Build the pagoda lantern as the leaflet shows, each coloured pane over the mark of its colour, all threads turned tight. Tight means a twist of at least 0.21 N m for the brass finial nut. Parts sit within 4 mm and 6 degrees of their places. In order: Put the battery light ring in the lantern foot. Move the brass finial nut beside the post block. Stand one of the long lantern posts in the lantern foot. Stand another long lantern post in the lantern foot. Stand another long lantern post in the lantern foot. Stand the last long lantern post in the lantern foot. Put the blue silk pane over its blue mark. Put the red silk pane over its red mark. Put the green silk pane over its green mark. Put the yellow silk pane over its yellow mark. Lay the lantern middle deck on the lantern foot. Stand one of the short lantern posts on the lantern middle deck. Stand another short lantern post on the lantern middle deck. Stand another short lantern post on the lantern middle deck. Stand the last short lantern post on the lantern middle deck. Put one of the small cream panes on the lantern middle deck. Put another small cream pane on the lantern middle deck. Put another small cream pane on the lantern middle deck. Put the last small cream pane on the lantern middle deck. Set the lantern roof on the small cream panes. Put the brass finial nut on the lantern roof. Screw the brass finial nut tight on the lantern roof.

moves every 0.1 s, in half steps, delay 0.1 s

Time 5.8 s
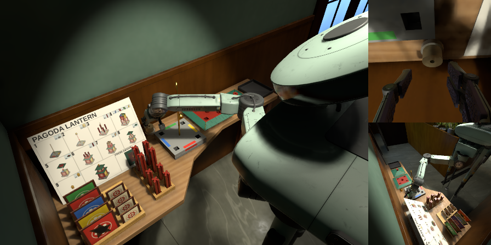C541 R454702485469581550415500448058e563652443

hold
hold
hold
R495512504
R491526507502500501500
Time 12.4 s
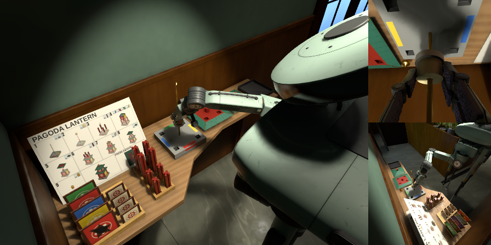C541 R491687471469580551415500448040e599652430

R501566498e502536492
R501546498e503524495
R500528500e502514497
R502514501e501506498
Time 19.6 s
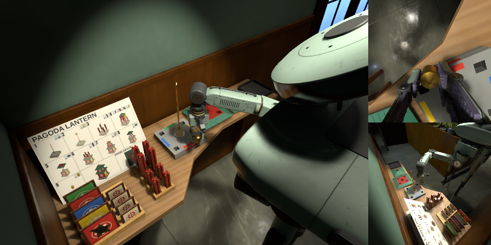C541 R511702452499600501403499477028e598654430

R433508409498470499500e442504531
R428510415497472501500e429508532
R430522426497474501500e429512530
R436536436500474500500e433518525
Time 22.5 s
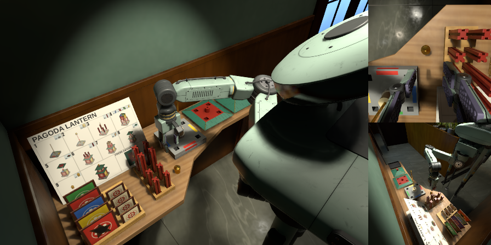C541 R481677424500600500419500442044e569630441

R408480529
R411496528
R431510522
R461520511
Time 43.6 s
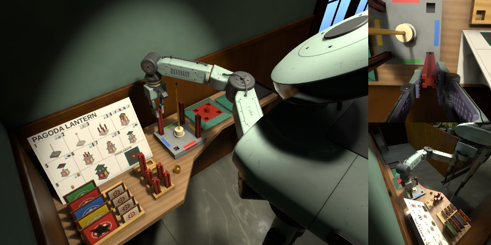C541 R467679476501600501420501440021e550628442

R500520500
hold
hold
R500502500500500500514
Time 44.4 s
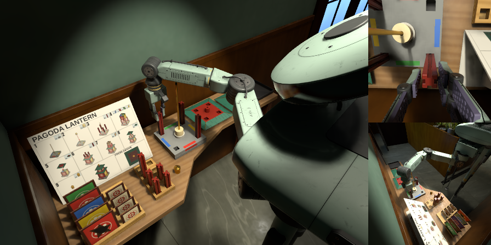C541 R467683476501600501420501440032e550631443

hold
R500492500
R500478500
R499460497
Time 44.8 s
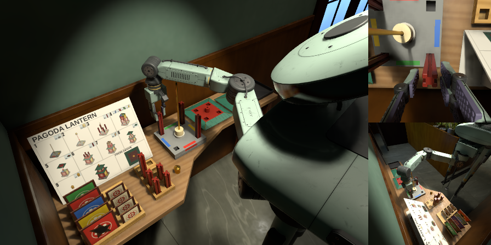C541 R467682476501600501420501440035e550630443

R497444489e497468493
R492448467500500500503e500468493
R483472434e503480495
R478492408e507490497
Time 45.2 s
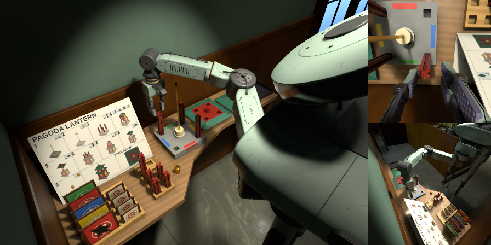C541 R466672471500600501420501440038e550625442

R477502398e504492498
R478506393e498496499
R476508392e491498499
R474508391497500501500e482496499
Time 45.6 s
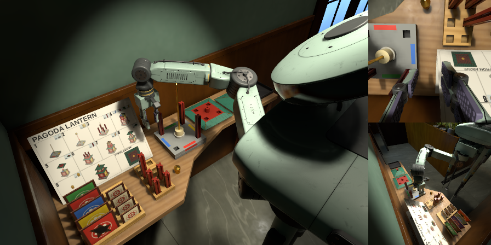C541 R461672448500600501420501440038e550623441

R476506392e476492497
R475506394
R478508401
R482508417
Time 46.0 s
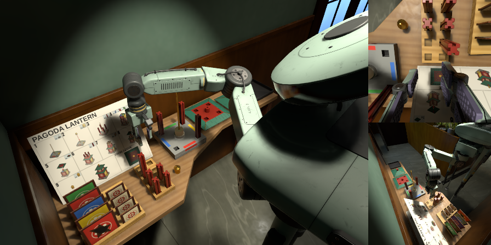C541 R456674425500600501420501440038e545621440

R486504445
R491500469
R497500489
hold
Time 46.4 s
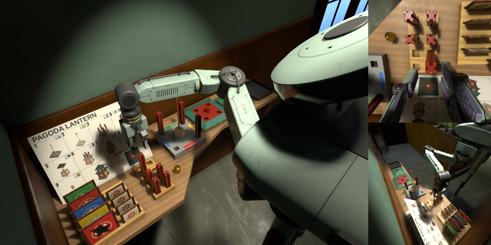C541 R453674414500600500420500440038e539621440

hold
R500516500499500502500e506502501
R500532500
R500542500
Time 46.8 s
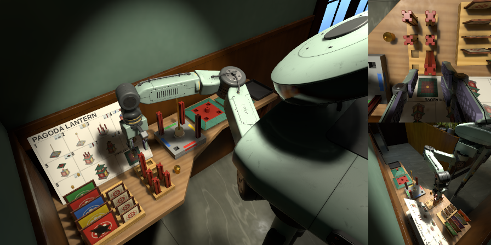C541 R453677414500600500420500440038e540621440

R500544500
R500536500
R500520500500500500472
R500510500
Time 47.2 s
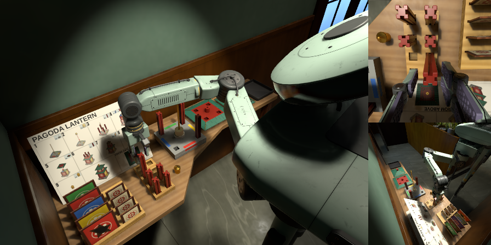C541 R453685414500600500420500440038e540626441

R500506500
hold
hold
hold
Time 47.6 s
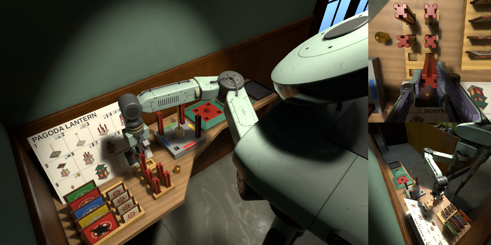C541 R453686414500600500420500440022e540627441

R500486500
R502472501
R509458508e512476496
R518452520e525474497
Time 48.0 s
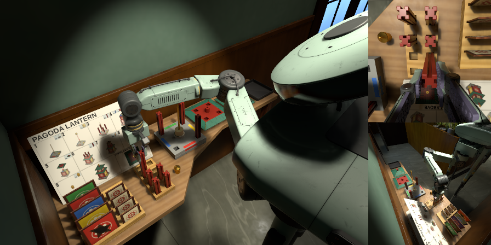C541 R454682414500600500420499440021e540625441

R540458542e549482499
R558468563e570492500
R569478572e577504500
R573482576e579504496
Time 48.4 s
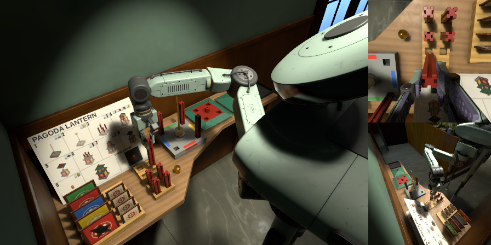C541 R464673425499600500420499440021e550622441

R571488575e574504493
R571490575501502498500e569504490
R566496570e560506489
R560504564
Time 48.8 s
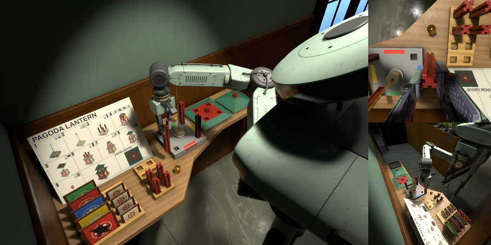C541 R479671441499600500419499441021e567623439

R540514542
R522520522
R507514509
hold
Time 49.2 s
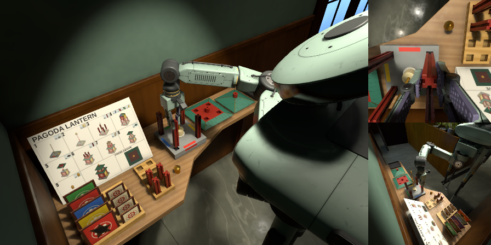C541 R487674450500600500419500441021e575626438

hold
R498510499
R498522499
R498526499
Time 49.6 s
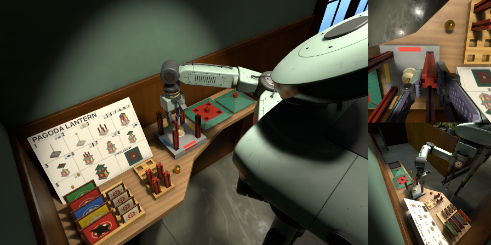C541 R486675450500600500419500441021e575627438

R498526499502498501500
R500528500
R500528500500500500500e502508501
R500518500
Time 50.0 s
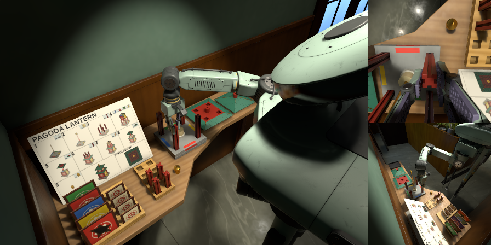C541 R486682449500600501420500440021e576630439

hold
hold
R500502500500500500514
hold
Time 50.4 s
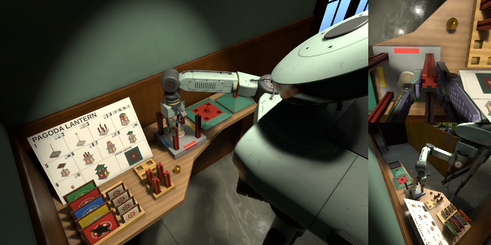C541 R486683449500600501420500441021e576630439

hold
hold
R500498500
hold
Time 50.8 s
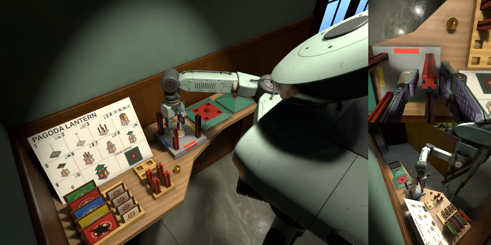C541 R486683449500600501420500441035e576630439

R500492500
R500480500
R500462500500496500500
R499442497500490500500
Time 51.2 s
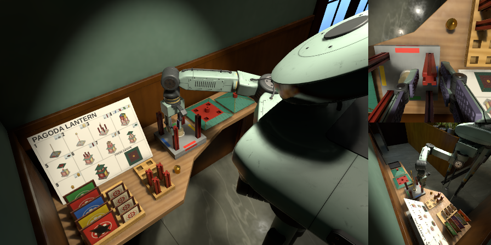C541 R486680449500600501420500440035e576629439

R492438486500482500500e489466496
R482446471500472500500
R472468453500466500489
R464490436498464499500
